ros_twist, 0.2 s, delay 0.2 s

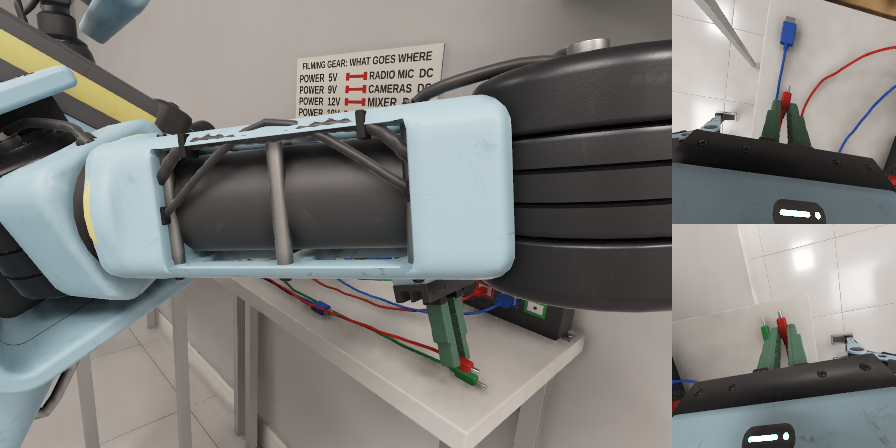R 418 -383 50, 1 -36 -93, -100 -2 0, 11. L 424 381 50, 2 37 -93, 100 -4 0, 11. Base. Camera 20 -603 309, 65 71 -25, 75 -67 5

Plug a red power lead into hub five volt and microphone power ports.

right_twist: {linear: {x: 0.150, y: 0.061, z: 0.073}, angular: {x: 0.02, y: 0.01, z: 0.76}}
right_gripper: {position: 0.000}
left_twist: {linear: {x: 0.146, y: -0.016, z: 0.070}, angular: {x: 0.04, y: -0.02, z: -0.75}}
left_gripper: {position: 0.000}
cmd_vel: {linear: {x: 0.000, y: 0.000}, angular: {z: 0.00}}
